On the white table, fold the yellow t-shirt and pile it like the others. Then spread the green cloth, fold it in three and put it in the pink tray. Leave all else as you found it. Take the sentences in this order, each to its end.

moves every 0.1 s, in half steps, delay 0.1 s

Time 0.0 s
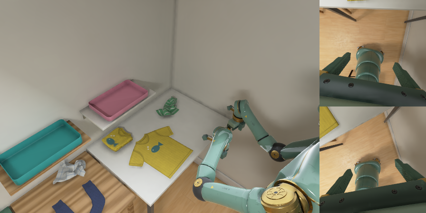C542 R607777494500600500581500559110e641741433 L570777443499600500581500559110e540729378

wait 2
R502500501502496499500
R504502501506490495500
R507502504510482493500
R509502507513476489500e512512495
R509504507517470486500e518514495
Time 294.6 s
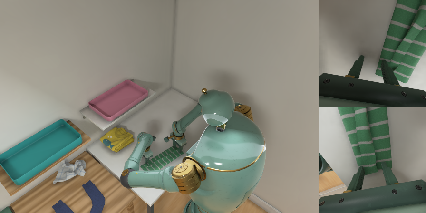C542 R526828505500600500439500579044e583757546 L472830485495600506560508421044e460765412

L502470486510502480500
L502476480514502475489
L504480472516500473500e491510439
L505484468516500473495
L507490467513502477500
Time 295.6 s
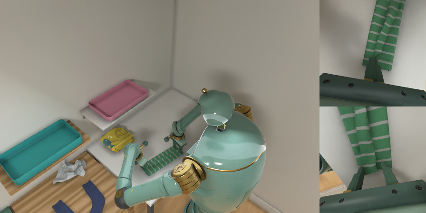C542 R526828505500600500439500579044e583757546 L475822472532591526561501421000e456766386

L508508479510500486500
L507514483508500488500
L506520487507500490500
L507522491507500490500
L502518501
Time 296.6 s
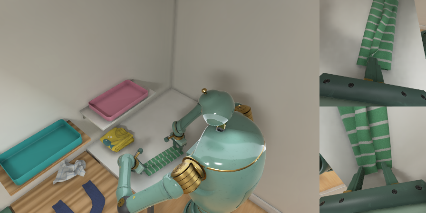C542 R526828505500600500439500579044e583757546 L475828470546581535561500421000e459771380

L487506515
L493508509
hold
hold
L501500498
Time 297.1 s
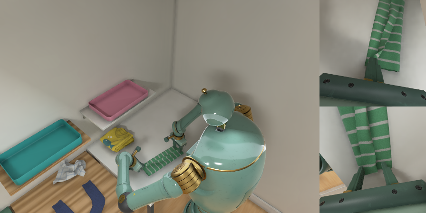C542 R526828505500600500439500579044e583757546 L472829474547581535561500421000e460772385

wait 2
L500500500
L500502500
L502504501
L501504498
L501504498
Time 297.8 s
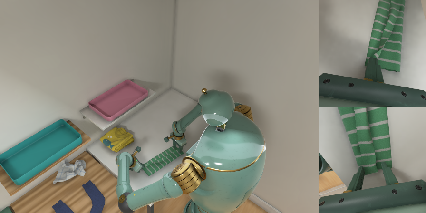C542 R526828505500600500439500579044e583757546 L472830474546581535561500421000e460772385

L500504500
L500504500
L500506500
L500500500
hold
hold
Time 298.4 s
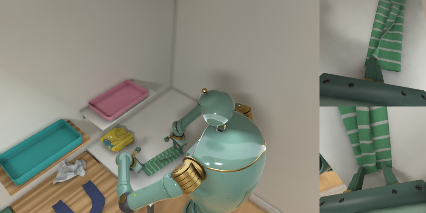C542 R526828505500600500439500579044e583757546 L472831474547581535561500421000e460772385

hold
hold
hold
hold
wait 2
R499484498500494500496
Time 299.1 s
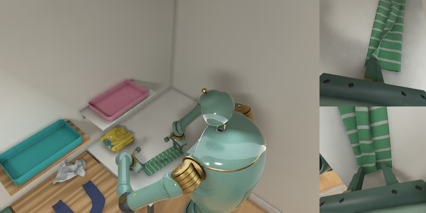C542 R526828505500600500439500579044e583757546 L472831474547581535561500421000e460772385

R495470494500488500489
R489472487500486500500
R481482478500484500492
R473490469500482500500
R465492461500482500493
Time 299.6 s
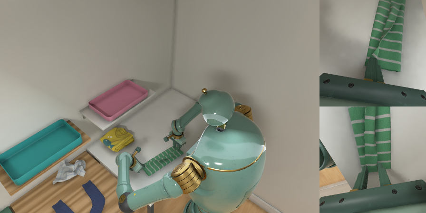C542 R524823502500600500432500573025e579754546 L472831474546581535561500421000e460772385

R462494458500482500500
R462496458500482500494
R464498458500482500500
R464500460500480500496
R461502462499478502500
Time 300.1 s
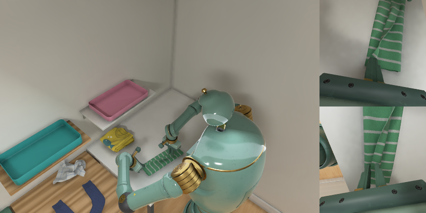C542 R514822491500600500420500560012e566755539 L472831474547581535561500421000e460772385

R461504464499478502494
R465508469500478500500
R468510472500480500500
R473522480499482502500
R477534487499486502500
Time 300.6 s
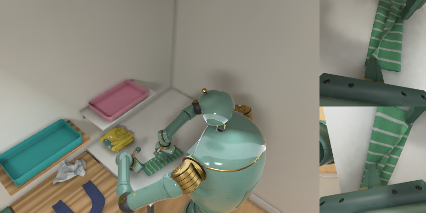C542 R504823482501600500409501542000e556757531 L472831474547581535561500421000e460772385

R487532501
R492522514
R497512530
R502506538
R506504531
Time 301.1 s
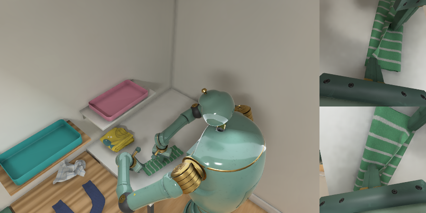C542 R500830483500600500407501537000e555761528 L472831474547581535561500421000e460772385

R511502520
R513500514
R513500514
R515500515500498500500
R516500515
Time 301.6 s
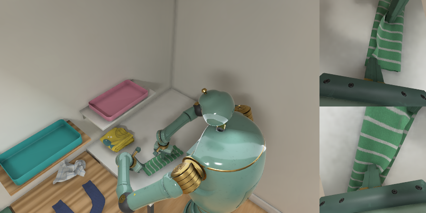C542 R503831490500600500407500537000e560761532 L472831474547581535561500421000e460772385

R518500516
R520500516
R523500515
R525500514
R526500512
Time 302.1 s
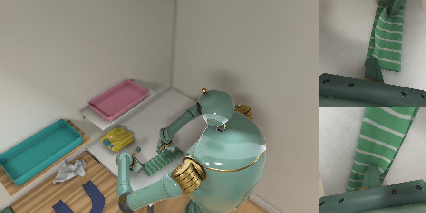C542 R508831494500600500407500536000e565761536 L472831474547581535561500421000e460772385

R525500514
R523500515
R521498514
R519500514
R517500513
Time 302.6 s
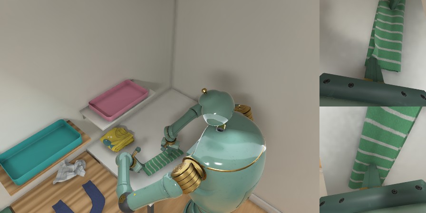C542 R514831498500600500407500536000e571760540 L472831474547581535561500421000e460772385

R519500514
R519498514
R520500516
R522500517
R524500517
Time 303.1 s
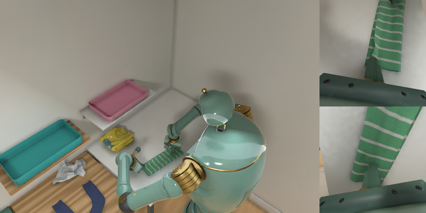C542 R519831502500600500407500536000e577759543 L472831474547581535561500421000e460772385

R522500519
R518500518
R512498518
R508498517
R505500518
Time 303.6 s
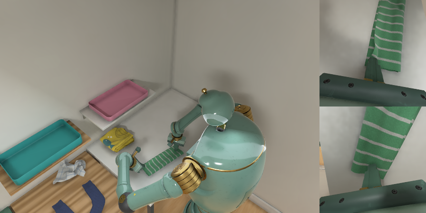C542 R524831507500600500407500536000e583758545 L472831474547581535561500421000e460772385

hold
hold
hold
R500486500 L499486498
R500472500500500500514 L499474496499502502514
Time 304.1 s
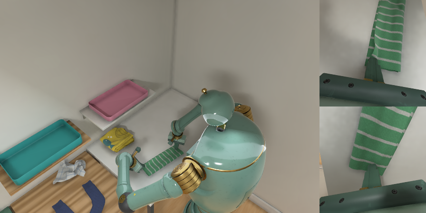C542 R525831509500600500407500536000e584758546 L472831474547581535561500421000e460772385

R500474500500492500507 L501474496502514507507
R501482498500482500494 L503482497503528511497
R501486498500478500500 L502486499502532515500
R501488498500478500504 L502486499502534515506
R501488496500478500500 L505486497502534515500
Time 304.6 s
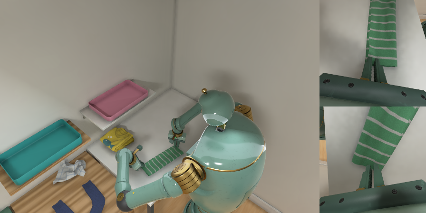C542 R525826509500600500404500528007e584755547 L471826473546584530549504413007e458769386

R499490496500478500503 L507490496502534515504
R499492496500478500500 L507490496502534515500
R500492494500478500504 L505492497502534515503
R502492494500478500500 L505494497502534515500
R502494494500478500504 L507496496502532515504
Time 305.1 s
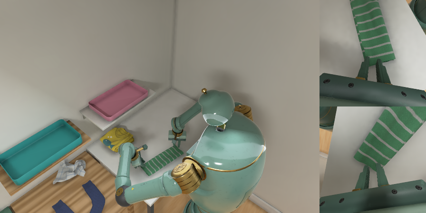C542 R525823508500600500400500505018e583754548 L473823472540590517515512402018e456767391

R501498496500478500500 L507496496502532515500
R499498496500478500503 L507498498502534515503
R499498496500478500500 L507500498502534515500
R501498496500478500503 L505500497502534515503
R501500496500478500500 L505500497502534515500
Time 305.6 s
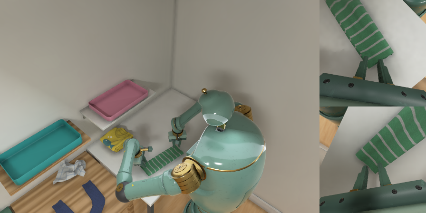C542 R525822507500600500401500484025e582754547 L474822471531595507482513403025e456766395

R501500496500478500503 L505500497502532515503
R501500496500478500500 L506500495502532515500
R501500496500478500503 L506500495502534515503
R501502496500478500500 L507500498502534515500
R501502496500478500503 L507502498501532517503
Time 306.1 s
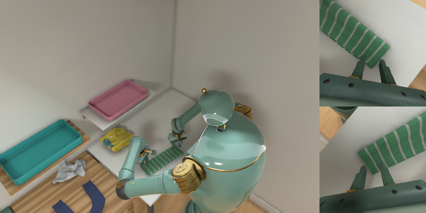C542 R525823506500600500406500466034e582754547 L475823470519598502454511412034e456766398

R501502496500478500500 L509504498502532515500
R501502496499478502503 L507504498502534515503
R501504498499478502500 L507504498502534515500
R501504498500480500500 L506504500502530513500
R501502498500488500500 L504502499502518509500
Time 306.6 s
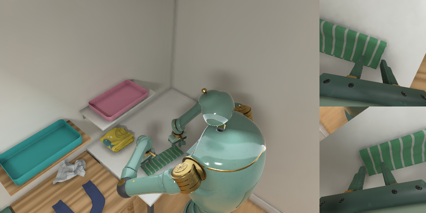C542 R525824505500600500417500445040e582755547 L477824470503600500425502434040e457766400

hold
hold
R500508500 L502508501
R498518499 L504518499
R499522498 L506522500
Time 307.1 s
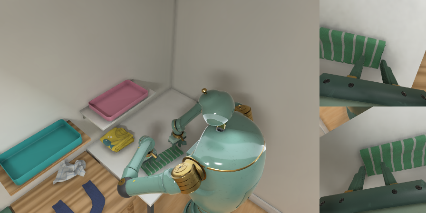C542 R525825505500600500420500440040e582756546 L478825470499600500420500440040e457767401

R501522498500500500497 L504522499500500500497
R500522500 L504522499500500500497
R500520500 L504520499
hold
R501502498
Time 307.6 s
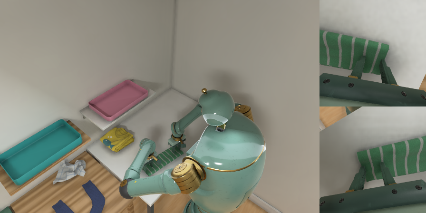C542 R524831505500600500420500440037e582759545 L479831470500600500420500440037e460770401

L500500500
hold
R500500500
Re501506496
hold
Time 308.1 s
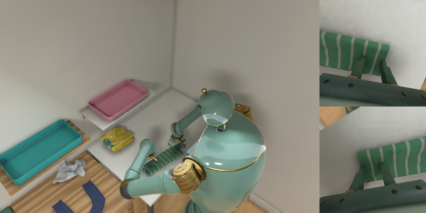C542 R524831505500600500420500440037e582759545 L479831470500600500420500440037e460770401

hold
hold
hold
R500502500 L500502500
R500504500 L500504500
R501504498 L501506498
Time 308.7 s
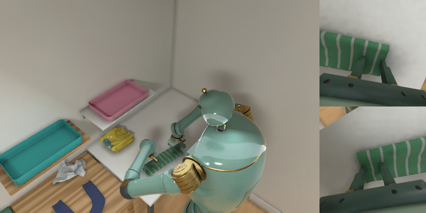C542 R524831505500600500420500440037e583760544 L479832470500600500420500440037e460770401

R501504498 L501506498
R502506501
hold
L500506500
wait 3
L501504498
hold
hold
R500504500501500498496 L502504501499500498496
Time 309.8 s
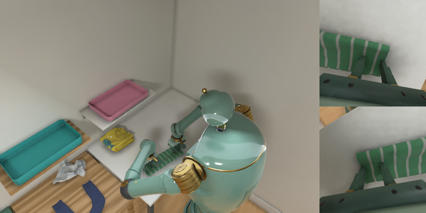C542 R524832505500600500420500440037e583761544 L479832470499600500420500440037e460771401

R499504498
R497504497498500499490 L504506501501500498490
R497504497 L505504504
R497504497500500500496 L507504504500500500496
R495504496 L507506504
